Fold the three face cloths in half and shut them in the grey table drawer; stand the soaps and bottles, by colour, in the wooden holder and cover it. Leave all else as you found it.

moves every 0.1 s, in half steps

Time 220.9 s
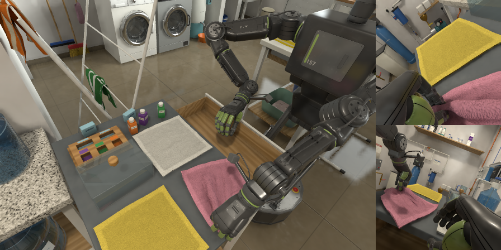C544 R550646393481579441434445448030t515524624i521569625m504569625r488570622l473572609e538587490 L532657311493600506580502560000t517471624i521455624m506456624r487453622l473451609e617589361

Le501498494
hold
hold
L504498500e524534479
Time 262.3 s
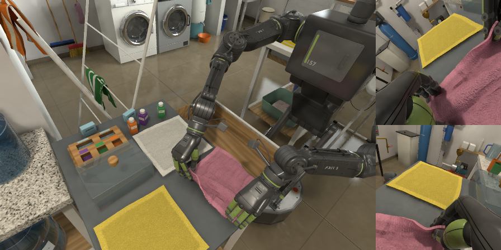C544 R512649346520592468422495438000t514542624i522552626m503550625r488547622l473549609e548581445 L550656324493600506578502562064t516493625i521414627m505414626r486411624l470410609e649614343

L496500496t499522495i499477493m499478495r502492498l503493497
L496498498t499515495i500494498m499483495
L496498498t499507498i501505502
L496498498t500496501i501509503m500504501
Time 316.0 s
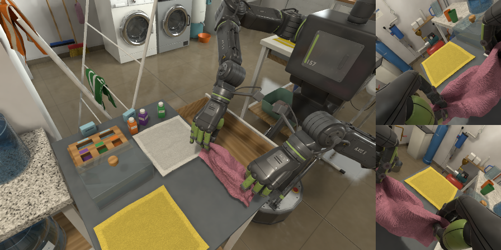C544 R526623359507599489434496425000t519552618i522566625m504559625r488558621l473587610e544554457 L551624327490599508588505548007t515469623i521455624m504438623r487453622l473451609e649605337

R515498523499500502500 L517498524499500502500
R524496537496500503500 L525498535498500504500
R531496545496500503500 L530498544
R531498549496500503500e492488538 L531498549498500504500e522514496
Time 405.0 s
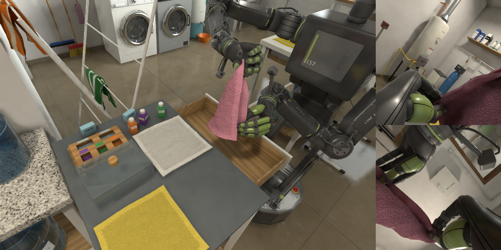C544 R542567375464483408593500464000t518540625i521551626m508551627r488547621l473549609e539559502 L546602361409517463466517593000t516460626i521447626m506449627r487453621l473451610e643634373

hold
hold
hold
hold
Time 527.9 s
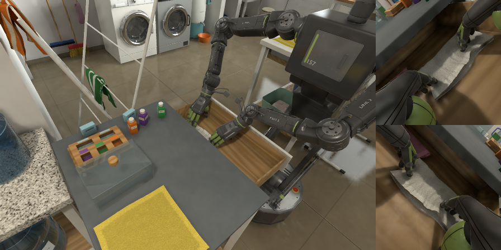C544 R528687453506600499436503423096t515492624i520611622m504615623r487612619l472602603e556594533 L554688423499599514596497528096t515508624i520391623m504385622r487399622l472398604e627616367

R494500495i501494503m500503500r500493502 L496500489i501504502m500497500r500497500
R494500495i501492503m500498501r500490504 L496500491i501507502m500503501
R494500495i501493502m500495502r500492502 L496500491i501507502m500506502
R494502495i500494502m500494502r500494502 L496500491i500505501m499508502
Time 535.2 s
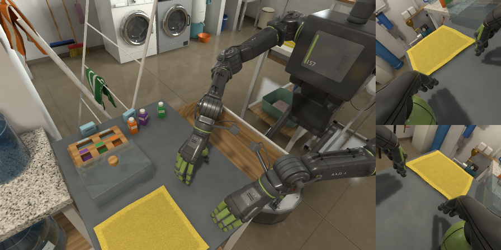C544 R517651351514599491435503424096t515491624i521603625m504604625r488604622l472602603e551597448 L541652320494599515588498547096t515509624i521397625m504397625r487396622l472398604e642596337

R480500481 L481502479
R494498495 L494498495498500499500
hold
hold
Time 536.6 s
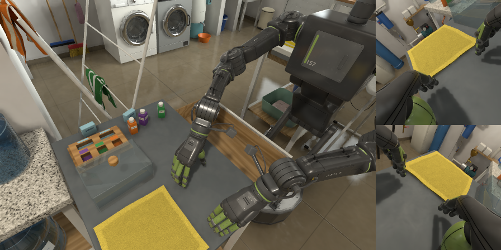C544 R515651349513599491434502425096t515491624i521603625m504604625r488604622l472602603e553596443 L539652318495599515588497548096t515509624i521397625m504397625r487396622l472398604e638595340

B501500500
B507500500
L503498504 B517500500
B529500500
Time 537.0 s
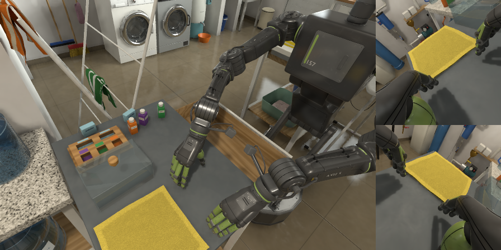C544 R513651348513599491434502425096t515491624i521603625m504604625r488604622l472602603e551596441 L537651317495599515588498548096t515509624i521397625m504397625r487396622l472398604e635595338

B537500499
B540500499
B538500499
R506492505500500500500 B532500500
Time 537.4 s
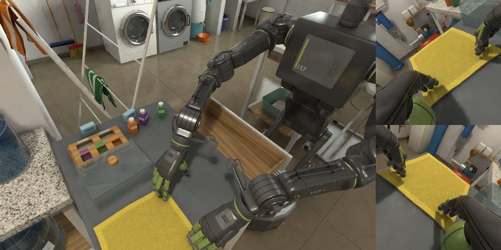C544 R499652337514599491434503425096t515491624i521603625m504604625r488604622l472602603e538596431 L523653306495599515588497547096t515509624i521397625m504397625r487396622l472398604e622595328

B521500500
hold
hold
hold
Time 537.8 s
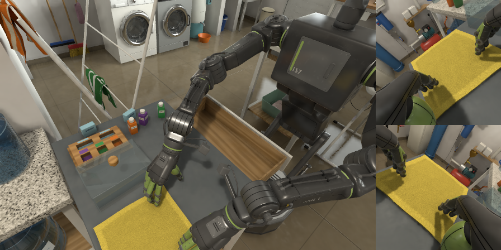C544 R494652333514599491434503425096t515491624i521603625m504604625r488604622l472602603e533596429 L519653302495599515588497547096t515509624i521397625m504397625r487396622l472398604e619595323

hold
hold
hold
hold
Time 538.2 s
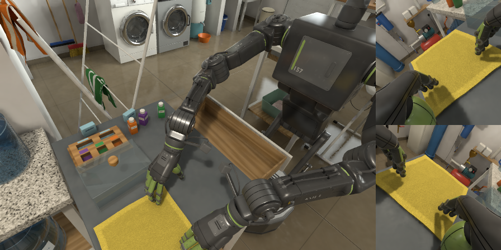C544 R495651334514599491434503425096t515491624i521603625m504604625r488604622l472602603e534596428 L520652303495599515588497547096t515509624i521397625m504397625r487396622l472398604e618595324

hold
hold
hold
R501502503 L501502503
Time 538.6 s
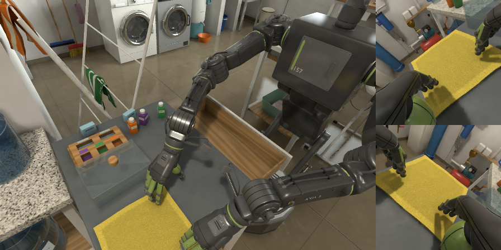C544 R495651334514599491434502425096t515491624i521603625m504604625r488604622l472602603e533596428 L519652303495599515588497547096t515509624i521397625m504397625r487396622l472398604e618595324

R502506501 L501506503
R502506501 L501506503
R501504503 L502506501
R501504503 L501506503
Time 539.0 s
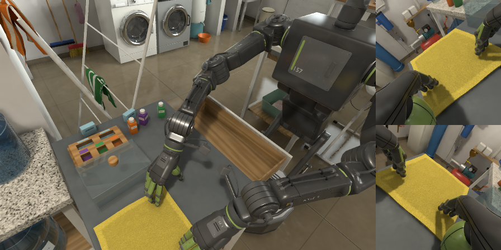C544 R495653334514599491434503425096t515491624i521603625m504604625r488604622l472602603e534596427 L519654303495599515588497547096t515509624i521397625m504397625r487396622l472398604e617596325

R501506503 L503506504
R501506503 L503506504
R504506502 L502504501
R504502502 L502500501
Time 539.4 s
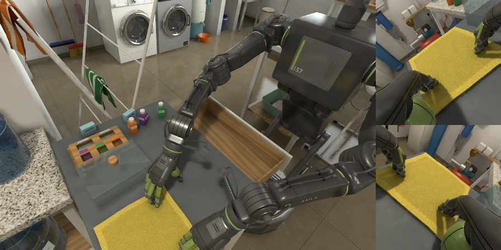C544 R495655334514599491434503425096t515491624i521603625m504604625r488604622l472602603e535597426 L519656303495599515588497547096t515509624i521397625m504397625r487396622l472398604e617596326

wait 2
R503498504 L503498504
hold
R503500504 L503500504
L503500504
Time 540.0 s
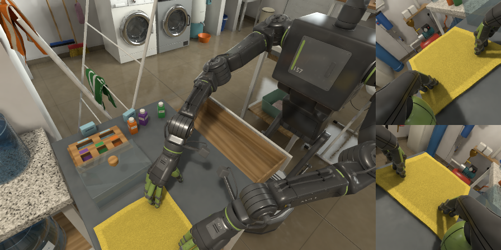C544 R495655333514599491434502425096t515491624i521603625m504603625r488604622l472602603e535597426 L519656303495599515588497547096t515509624i521397625m504397625r487396622l472398604e617597326

R503500504 L503502504
R503502504m499500500 L503504504
hold
L503504504m500500501
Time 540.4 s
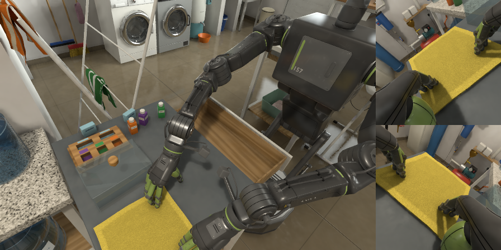C544 R495655333513599491434502425096t515491624i521603625m504603625r488604622l472602603e536597426 L519657303494599515588498547096t515509624i521397625m504397625r487396622l472398604e617597326

R503502504
Lm499500501
R503502504 L503504504
R503504504
Rm500500501
hold
Lm500499500
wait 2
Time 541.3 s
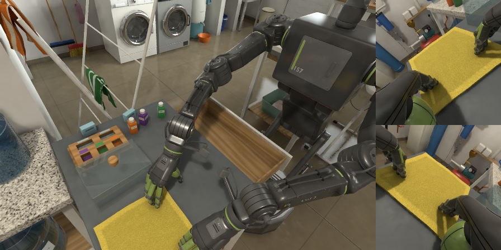C544 R495655333513599490434501425096t515491624i521603625m504603625r488604622l472602603e536597426 L519657303494599514588499547096t515509624i521397625m504397625r487396622l472398604e617597326

R504502504 L504504504m500498501
R507502508 L507504508
R510504512 L510504512
R513504515 L513504515
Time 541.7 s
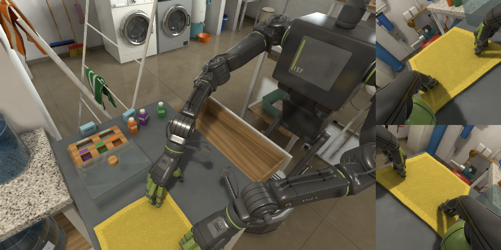C544 R495655334513599490434501425096t515491624i521603625m504606625r488604621l472602603e535598427 L519657304494599514588499548096t515509624i521397625m503395626r487396621l472398604e618597325

R513502518 L513504518
R515502519m501494501 L515502519m501504500
R517502520m500492501r499499500 L516502521m502507501
R517502520m500491501 L516502521m502508501r500501500
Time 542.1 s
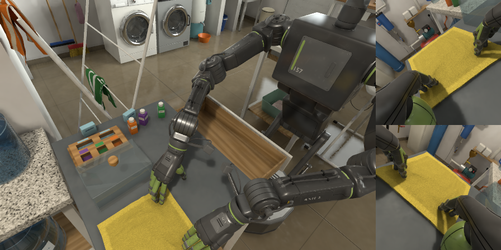C544 R498656336513599490434501425096t515491624i521603625m504609625r488604621l472602603e532600432 L521657306494599514588499548096t515509624i521397625m503391625r487396621l472398604e622598323

R516502521m500490501 L517502520m502508501
R514504521m500490501 L517502520m501509501
R513504518m500491501 L516502517m501509501
R515504519m500491501 L514502516m500509501
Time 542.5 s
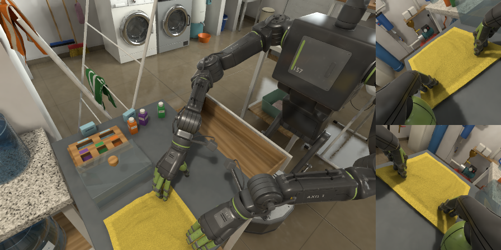C544 R501656340513599490434501425096t515491624i521603625m504605625r487604621l472602603e530601437 L524657310494599515588498547096t515509624i521397625m505395625r488396621l472398604e625599321

R515504519m500491501 L515504519
R514504521 L515504519m500507501
R514504521m500491501r500500501 L516504517
R515504519 L516504517m500507501
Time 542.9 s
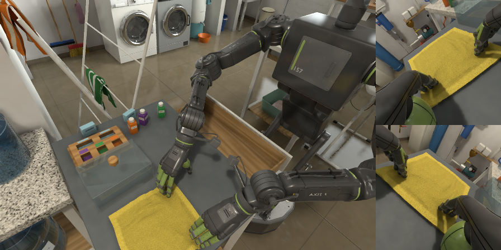C544 R503656342513599490434501425096t515491624i521603625m504604625r487604621l472602603e529602441 L526657312494599515588499548096t515509624i521397625m504396625r488396621l472398604e628600320

R515504519m499491502 L516504517
R515506519r500499500 L516504517
R515506519 L517504520
R514506521 L517504520
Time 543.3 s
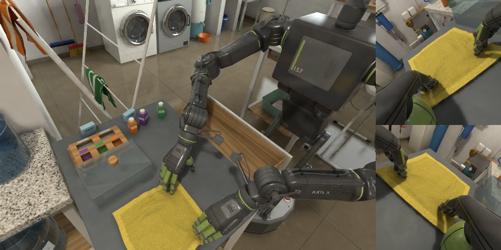C544 R506656345513599490434501425096t515491624i521603625m504605625r487604622l472602603e528603445 L529657315494599515588499547096t515509624i521397625m504396625r488396621l472398604e631601319

R514506521m500490501 L515504519
R514506521 L516504517m500507501
R514506521m500489501 L515504519
R515506519 L515504519
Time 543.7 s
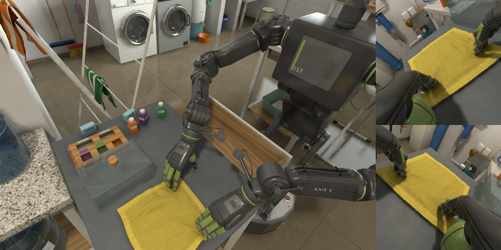C544 R508656348513599490434501425096t515491624i521603625m504604625r488604622l472602603e527604448 L531657318494599514588499547096t515509624i521397625m504396625r487396621l472398604e633601318

R515506519 L516504517
R514506521 L516504517
R514506521 L515504519m501508502
R517506520 L515504519
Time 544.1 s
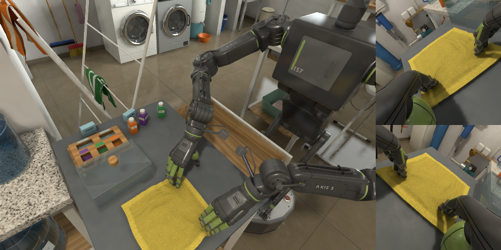C544 R510656351512599490434501425096t515491624i521603625m504604625r488604622l472602603e527605451 L534656321494599514588499548096t515509624i521397625m504396625r487396621l472398604e636602317

R517506520r500500499 L515504519
R514506521 L516506517
R514506521 L516506517
R515506519 L517504520
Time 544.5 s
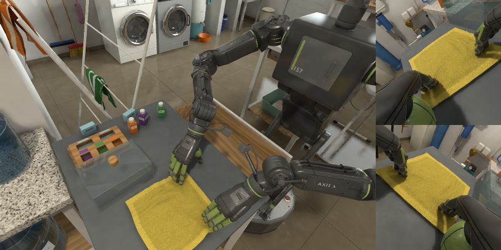C544 R513656354512599490434501425096t515491624i521603625m504604625r488604621l472602603e526606455 L537656324493599514588499548096t515509624i521397625m504396626r487396621l472398604e638603316

R515506519r500500501 L517504520
R515504519m499489501 L515506519m500509500
R515506519 L515504519
R514506521 L517504520m500508500
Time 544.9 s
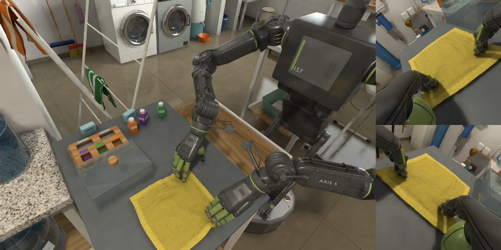C544 R515656357512599490434501425096t515491624i521603625m504602625r488604622l472602603e526606457 L539656327494599515588499548096t515509624i521397625m504399625r487397621l472398604e640603316

R514506521 L516504517
R515506519m500491501 L516504517
R513506518 L514504516m500505501
R513506515 L512504512
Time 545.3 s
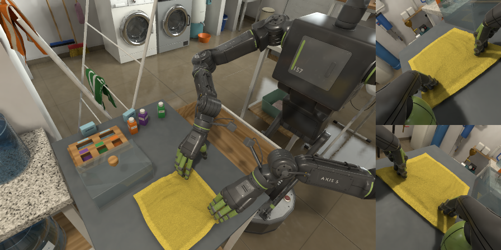C544 R517656360512599490434501425096t515491624i521603625m504603625r488604622l472602603e526607460 L541656329494599515588499548096t515509624i521397625m504398625r487397621l472398604e641604316

R510506512 L509504509
Rm500492501r500500499 L507504508
hold
R504504506 L504506504m501505500
hold
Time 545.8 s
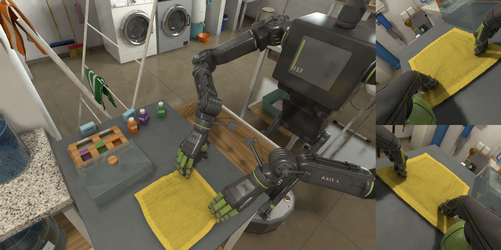C544 R518655360513599490434501425096t515491624i521603625m504603625r488604621l472602603e526607461 L542656330494599515588499548096t515509624i521397625m504397625r487396621l472398604e642604316

Rm499492501r500500501 Lm501505501
hold
B496499500
B483498501
B468496502
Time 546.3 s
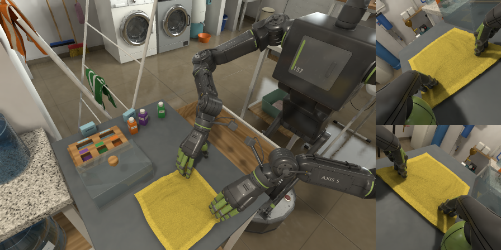C544 R519656361513599490434501425096t515491624i521603625m504606625r488604622l472602603e528607463 L543657330493599515588499548096t515509624i521397625m504394625r487396621l472398604e644604318

B456494502
Rm500487502r500499500 L516502517m500512502 B452493502
Rm500488501 B458494502
Lm500508501 B472496501
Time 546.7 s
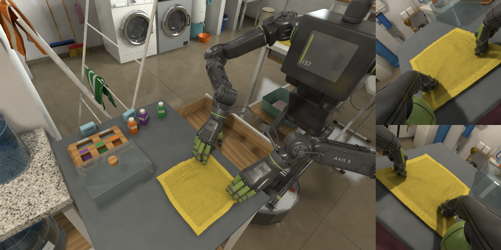C544 R535655377513599490435501424095t515491624i521603625m504598626r488604622l472602603e541607476 L559656346494599514588499548096t515509624i521397625m504400626r487396621l472398604e658605332

Rm500496500 Lm500504500 B489498500
Rm500499500 Lm500502500
Rm500501500 Lm499500500
Rm500508501 Lm499494500
